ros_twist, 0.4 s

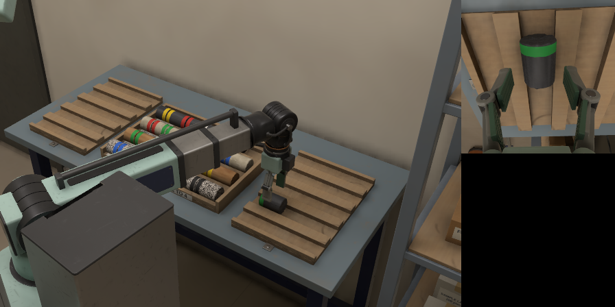R -130 -580 56, 0 0 -100, 11 -99 0, 60. Base. Camera -827 426 1082, 52 -61 -60, -76 -65 1

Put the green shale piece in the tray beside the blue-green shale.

twist: {linear: {x: 0.000, y: 0.000, z: -0.065}, angular: {x: 0.00, y: 0.00, z: 0.00}}
gripper: {position: 0.060}
cmd_vel: {linear: {x: 0.000, y: 0.000}, angular: {z: 0.000}}
